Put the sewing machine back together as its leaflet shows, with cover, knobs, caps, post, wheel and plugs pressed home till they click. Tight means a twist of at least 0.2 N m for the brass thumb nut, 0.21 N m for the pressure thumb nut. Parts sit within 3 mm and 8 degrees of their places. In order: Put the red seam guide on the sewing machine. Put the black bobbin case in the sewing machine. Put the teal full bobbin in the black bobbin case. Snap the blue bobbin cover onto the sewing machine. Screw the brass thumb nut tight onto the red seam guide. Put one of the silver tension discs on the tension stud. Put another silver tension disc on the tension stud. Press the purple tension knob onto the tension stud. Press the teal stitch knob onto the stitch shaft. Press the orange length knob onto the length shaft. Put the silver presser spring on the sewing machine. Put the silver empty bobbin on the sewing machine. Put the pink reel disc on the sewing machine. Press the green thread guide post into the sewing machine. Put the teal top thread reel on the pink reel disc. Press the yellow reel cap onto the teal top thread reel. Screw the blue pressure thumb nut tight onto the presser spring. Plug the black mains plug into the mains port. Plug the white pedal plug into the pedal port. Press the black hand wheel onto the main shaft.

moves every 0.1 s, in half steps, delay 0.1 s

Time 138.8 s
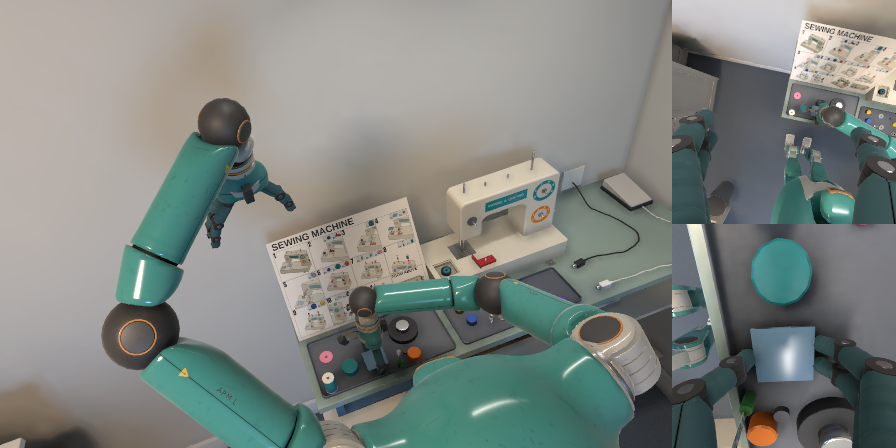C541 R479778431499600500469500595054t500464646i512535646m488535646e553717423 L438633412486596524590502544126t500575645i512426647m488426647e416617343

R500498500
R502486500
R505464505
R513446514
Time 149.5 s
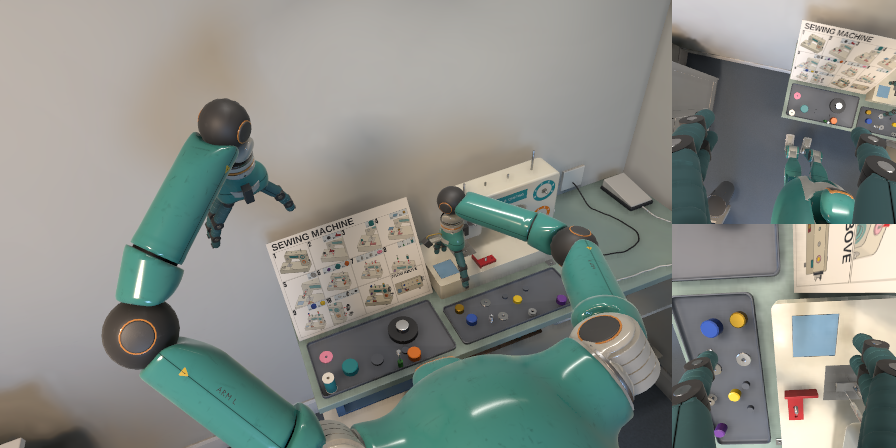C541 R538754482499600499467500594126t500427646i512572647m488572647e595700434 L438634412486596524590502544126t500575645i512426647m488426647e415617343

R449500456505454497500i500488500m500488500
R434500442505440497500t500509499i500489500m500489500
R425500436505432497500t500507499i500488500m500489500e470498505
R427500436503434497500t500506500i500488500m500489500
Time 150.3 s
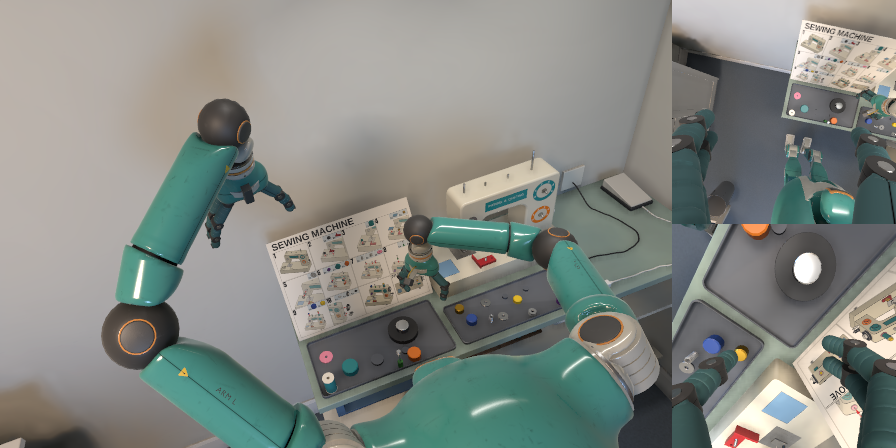C541 R516754463501600505414499551078t500447646i512541644m488544645e586700435 L438634412486596524590502544126t500575645i512426647m488426647e415617343

R500500500t500509497i500489489m500488487
Rt500509493i500491494m500490492
Rt500509489i500498498m500497496
Rt500512487i500497499m500497499 B500499500
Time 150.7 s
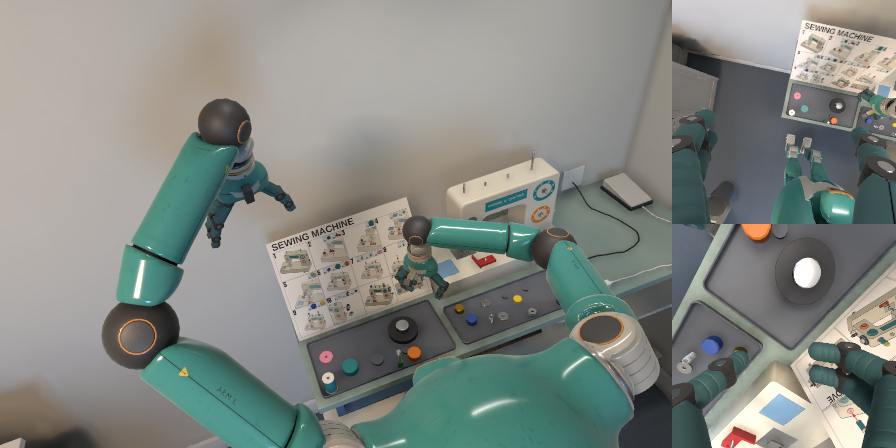C541 R516754462501600505414498550050t500461639i512528631m488528631e586700435 L438634412486596524590502544126t500575645i512426647m488426647e415617343

Rt500511491m500497500 B499495500
Rt500508495m500497500 B499490500
Rt500498503 B498485500
Rt500497503i500496499m500497499 B498479500
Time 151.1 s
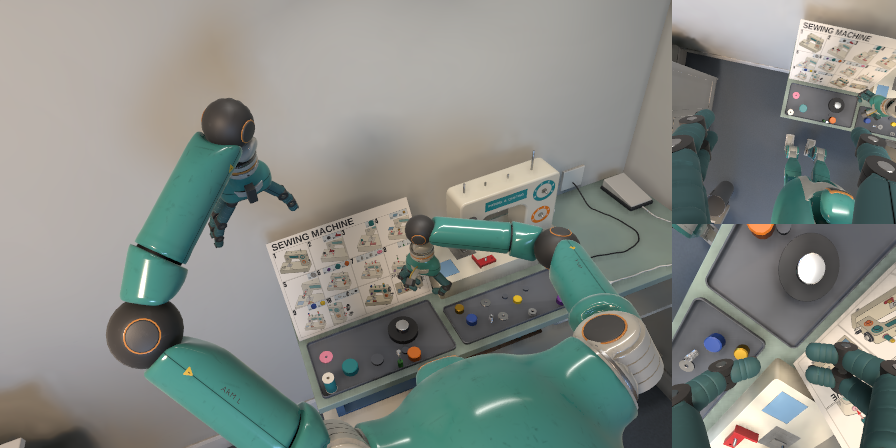C541 R519754463501600505414498551037t500471630i512526630m488526631e588700435 L440634412486596524590502544126t500575645i512426647m488426647e417617343

Rt500500499i500499500m500499500 B497474500
B496471499
Rm500501500 B496468499
Rt500502499 B496466500
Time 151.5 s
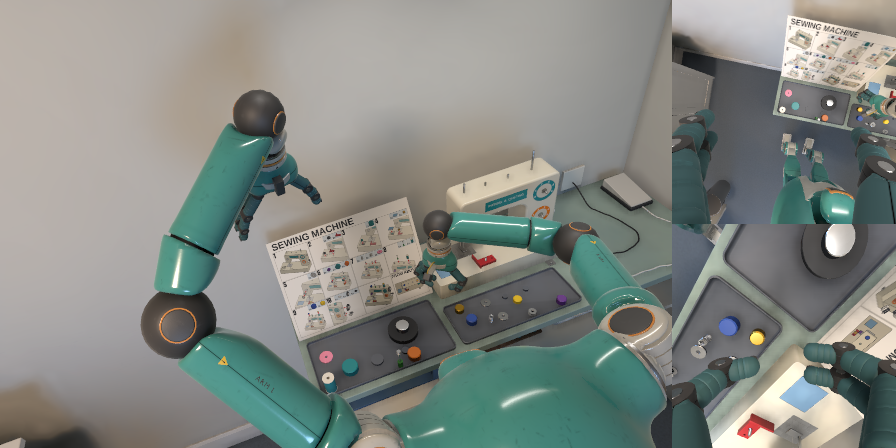C541 R532754466501600505414498551037t500470630i512525630m488525631e602700438 L454634415486596524590502544126t500575645i512426647m488426647e431617346

Rt500503499 B496465500
Ri500501500 B495464500
B495464500
B496465500
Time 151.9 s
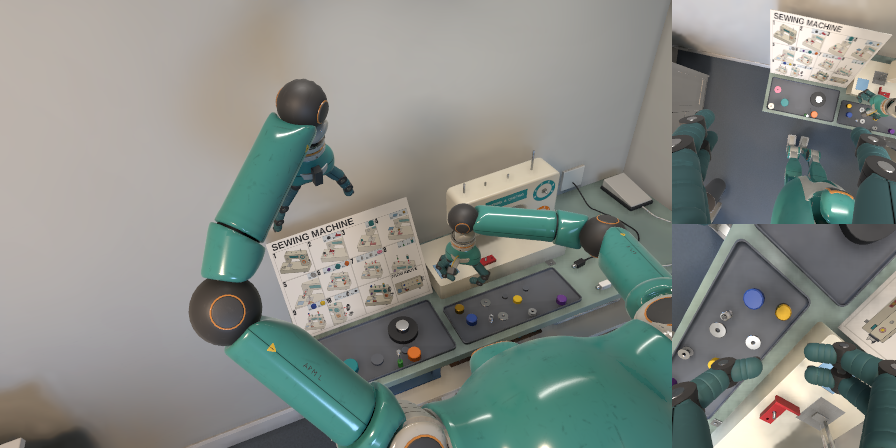C541 R546754468501600505414498551035t500473629i512525630m488525630e613700440 L467634418486596524590502544126t500575645i512426647m488426647e443617348

B496467499
B496471499
B497474500
B498478500
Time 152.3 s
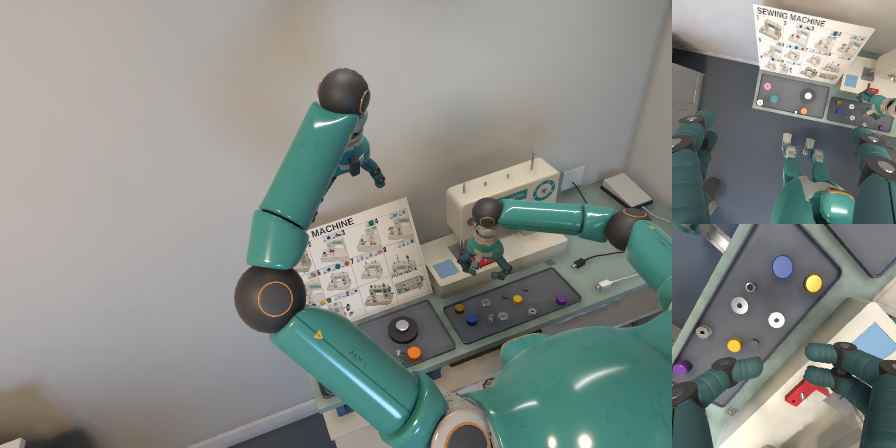C541 R561754471501600505414498551035t500473629i512526630m488525630e631700443 L483634421486596524590502544126t500575645i512426647m488426647e460617352

B498483500
B498489500
B499494500
hold
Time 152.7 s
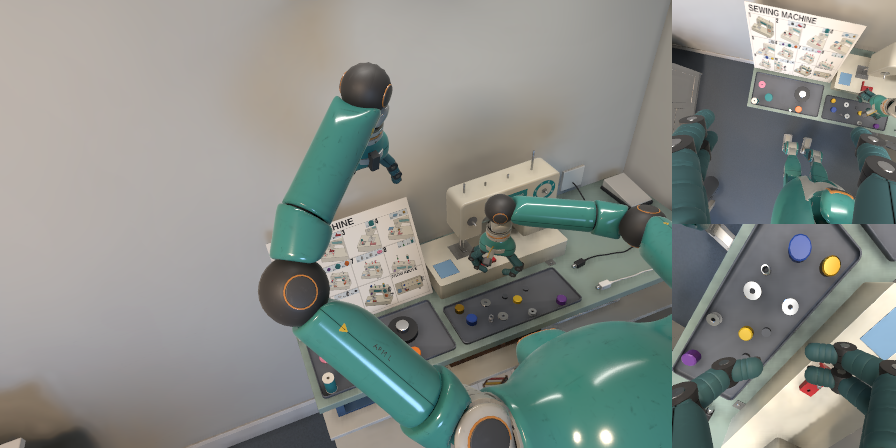C541 R567754472501600505414498551035t500473629i512526630m488525630e636700444 L488634422486596524590502544126t500575645i512426647m488426647e465617353

hold
hold
hold
hold
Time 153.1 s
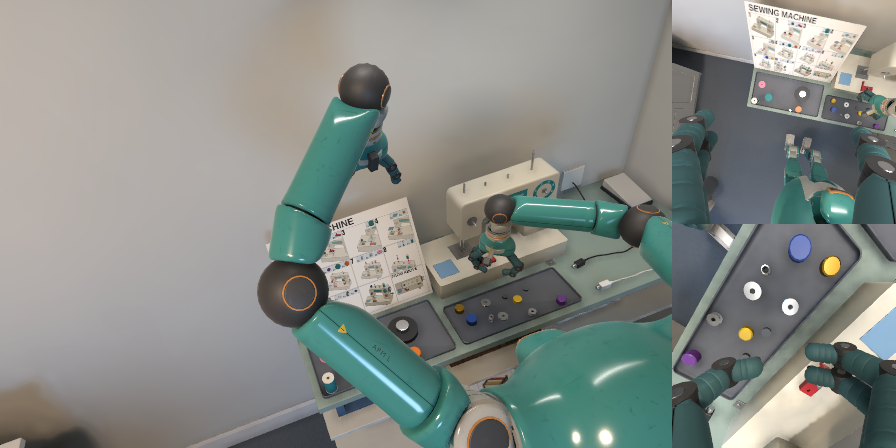C541 R566754472501600505414498551035t500473629i512526630m488525630e636700444 L488634422486596524590502544126t500575645i512426647m488426647e465617353

R485508494500488498500
R466518489502474499500
R443528482503454497500
R426536475503440495500
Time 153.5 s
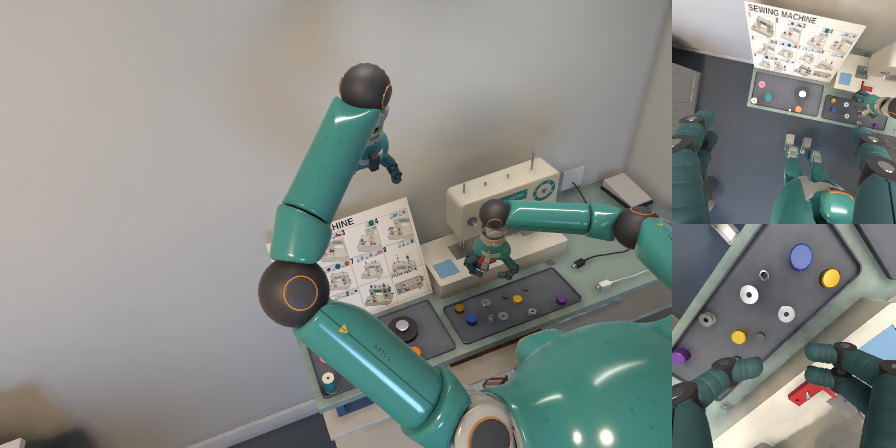C541 R560757470501600506406499533035t500473629i512526630m488525630e630702444 L488634422486596524590502544126t500575645i512426647m488426647e465617353

R417542471504432493500
R418540471504434493500
R437532478503448495500
R458520485503466497500
